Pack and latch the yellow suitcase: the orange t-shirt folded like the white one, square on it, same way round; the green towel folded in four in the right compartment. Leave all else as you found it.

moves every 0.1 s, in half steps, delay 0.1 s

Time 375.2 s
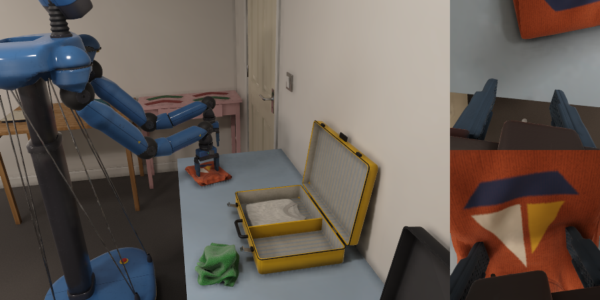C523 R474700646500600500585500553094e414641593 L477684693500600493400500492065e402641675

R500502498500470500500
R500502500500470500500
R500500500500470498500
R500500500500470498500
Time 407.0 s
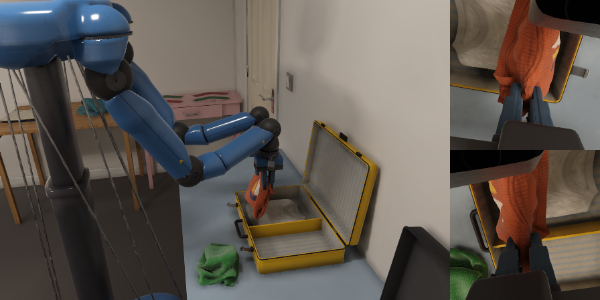C523 R535662533498600506599501516015e470617488 L531662562500600493401499484011e452618567

R500534500e500540500 L498534500e500540500
R498526500e500540502 L498524500e502538500
Re500524500 L500510500e502522500
R500500500
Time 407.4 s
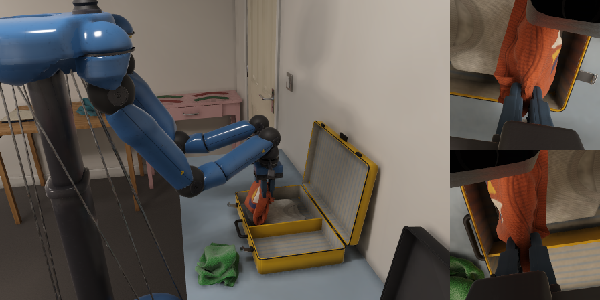C523 R535669533498600506599501516015e470626488 L531669562501600493401499484011e452627567

hold
hold
hold
hold
hold
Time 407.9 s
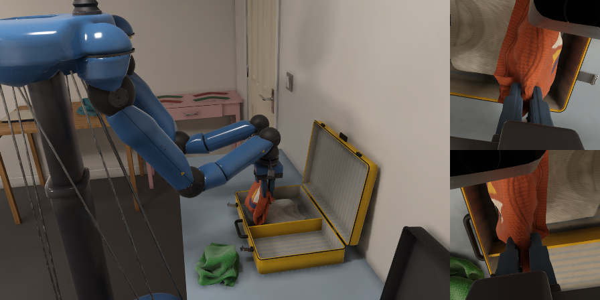C523 R535668533498600506599501516015e470627488 L531669562501600493401499484011e453627567

hold
R500506500 L500506500
R502512501 L502512501
R504518501 L505518503
R507520502 L507522504
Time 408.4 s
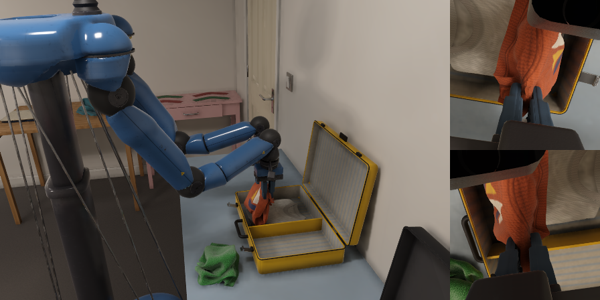C523 R536670533498600506599501516015e470627488 L532670562500600493401499484011e453627568

R509522502 L507524502
R511522501 L509522502
R511522503 L511522503
R513520503 L511520503
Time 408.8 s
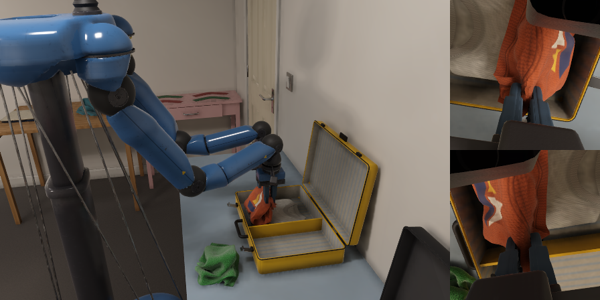C523 R538675534498600505599501516015e471626489 L534676562500600493401499484011e454627568

R515520500 L513520503
R515520500 L515520502
R515518502 L517518502
R517518502 L515518502
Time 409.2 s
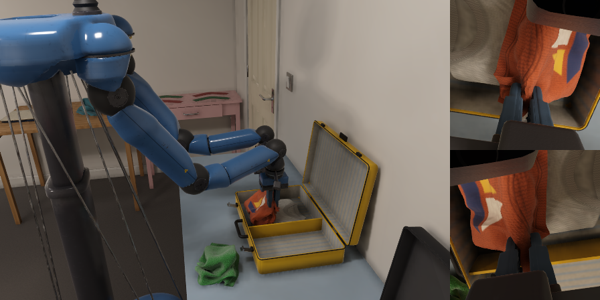C523 R541680534498600506599501516015e473625489 L537681563500600492401499484011e456625568

R515518502 L515518502
R515518502 L517518502
R517518504 L517518504
R517518502 L517518504
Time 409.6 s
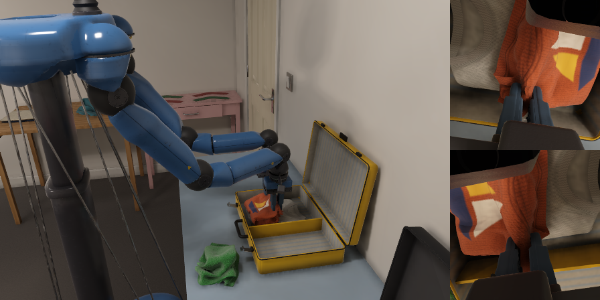C523 R545684535498600506599501516015e477622491 L541685563500600493401499484011e460623568

R517516502 L517518502
R517516504 L517518502
R517518504 L516518504
R517518502 L516516504
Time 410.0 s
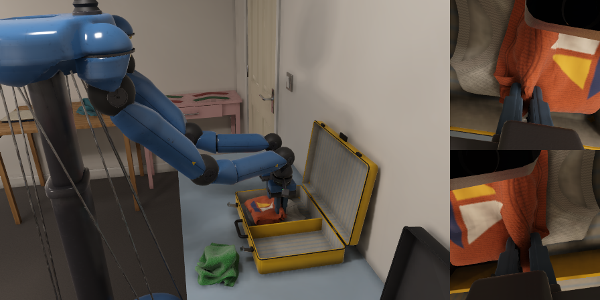C523 R549688536498600506599501516015e481619492 L544689564500600493401499484011e464619568

R515518502 L515518502
R515518500 L515520502
R513516501 L511516501
R508512500 L506512500
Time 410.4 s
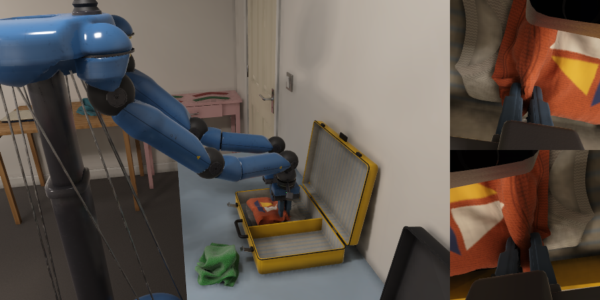C523 R552692536498600506599501516015e485614494 L548693565500600492401499484012e470614569

R504508499 L504510501
R502508500 L502510501
hold
hold
hold
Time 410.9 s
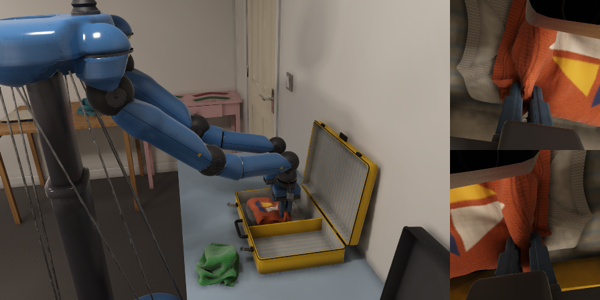C523 R553693536498600506599501516015e487613495 L548693565501600492401499484012e472612569

hold
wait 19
Re496512499 Le496510499
R500506500e493524498 Le492522500
Re491534496 Le489534499
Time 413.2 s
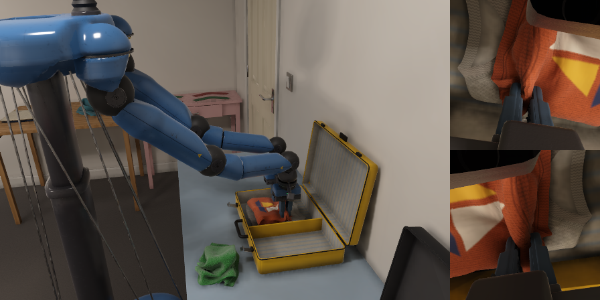C523 R553693536498600506599501516015e487613495 L549693565501600492401500484012e472613569

Re491538496 L498508500e487540499
Re491542496 Le489544499
Re491546496 Le492544500
Re493546496 Le492544500
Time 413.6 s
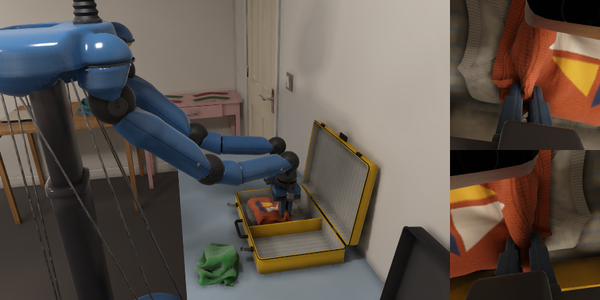C523 R553693536498600506599501516015e485621494 L549693565501600492401500484012e470621569

Re493542498 Le494542500
Re496538499 Le496538499
R500508498e496532499 Le496530499
Re496524499 L498510500e498522500
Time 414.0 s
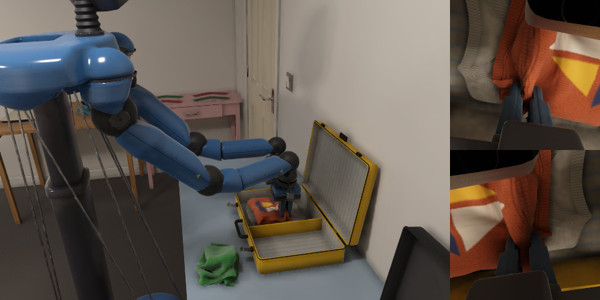C523 R553693536498600506599501516015e484630494 L549693565501600492401500484012e469630569

R500508500 Le498514500
hold
hold
hold
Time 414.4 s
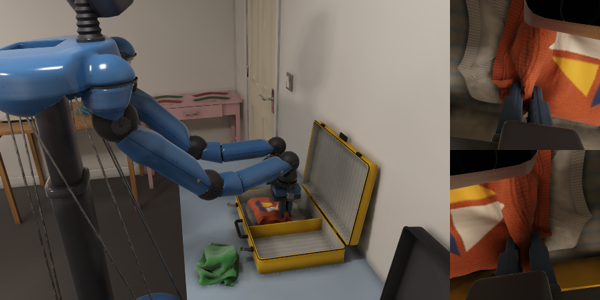C523 R553693536498600506599501516015e485633494 L549693565501600492401500484012e468633569

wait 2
R500504498 L499506502
R500502500500500500510 L500504502500500502513
R504504501 L506506500
R508504500498500500523 L511506501500500500527
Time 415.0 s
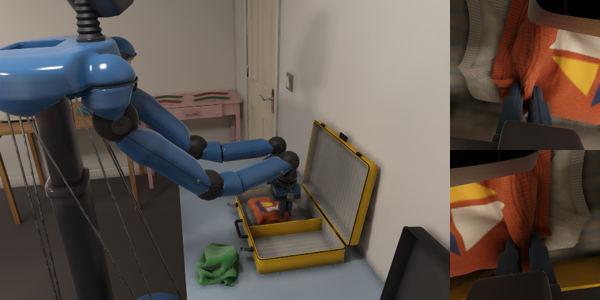C523 R553692536498600506599501516016e484633494 L549693565500600492401499484012e469633569

R513504501 L513506503
R515502502500500500514 L516504504502500500540
R515500502 L515502502
R513502503500500498514 L515502500500500500524
